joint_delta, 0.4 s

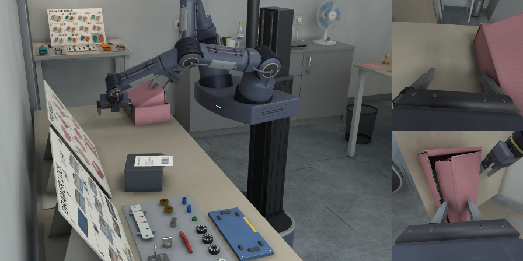R joints -45 32 -12 136 -84 43 32, 379 -133 119, 51 -31 -80, 81 -15 57, 46. L joints -9 81 20 48 6 58 -95, 570 -155 40, -21 -68 -71, -96 29 1, 109. Torso joints 534. Base. Camera 1228 1613 659, -48 -80 -35, -86 51 1

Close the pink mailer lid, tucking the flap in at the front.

R591471536456675455258506 L500499500503500498499501 B500500500
